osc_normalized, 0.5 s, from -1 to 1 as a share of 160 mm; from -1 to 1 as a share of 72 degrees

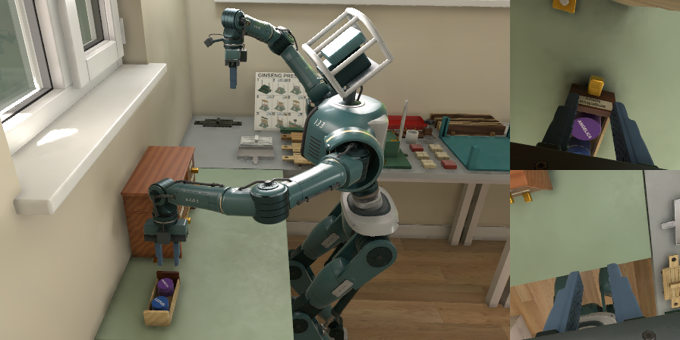R 398 -139 430, 1 0 -100, 0 -100 0, 27. L 547 359 72, 0 13 -99, -100 -2 0, 34. Base. Camera 292 1267 851, 2 -88 -47, -100 -3 1

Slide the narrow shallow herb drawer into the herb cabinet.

[0.000, 0.000, 0.000, 0.000, 0.000, 0.000, 0.50, 0.001, 0.007, -0.273, 0.005, -0.004, -0.008, 0.38, 0.000, 0.000, 0.000]
